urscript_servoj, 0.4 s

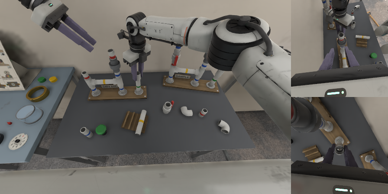R joints 93 -5 -106 44 -76 78 2, 585 23 150, 5 5 -100, 71 -71 0, 33. L joints 104 37 -101 49 -43 87 -77, 600 211 324, 1 -62 -79, -100 -1 0, 41. Torso joints 361. Base. Head -2 54. Camera 143 -3 570, 58 -2 -81, -4 -100 0
servoj([1.6284, -0.0873, -1.8435, 0.7629, -1.3284, 1.3542, 0.0379]) # right
rq_move(190) # right
servoj([1.8143, 0.6465, -1.7552, 0.8634, -0.7516, 1.5162, -1.3416]) # left
rq_move(173) # left
set_torso([0.361])
set_base([0.000, 0.000, 0.0000])
set_head([-0.0387, 0.9495])

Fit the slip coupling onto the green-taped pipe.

servoj([1.5961, -0.0928, -1.8543, 0.7496, -1.3419, 1.3269, 0.0316]) # right
rq_move(252) # right
set_base([0.000, 0.000, 0.0002])
